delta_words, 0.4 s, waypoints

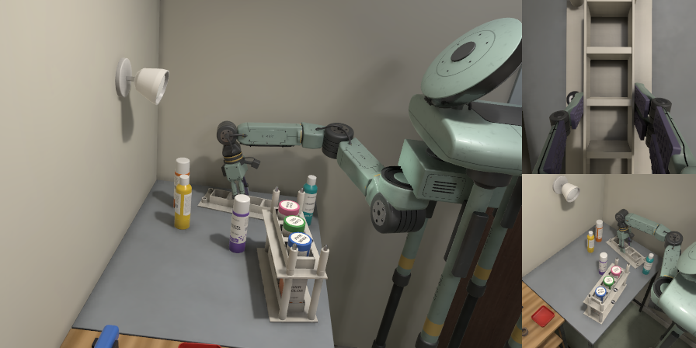R 32 769 1398, 33 94 -7, -21 0 -98, 57. Base. Camera 800, 5 43 90, 99 -11 0

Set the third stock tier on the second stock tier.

R left 9 up 123 near 24 cw 16 close 9 B500500500
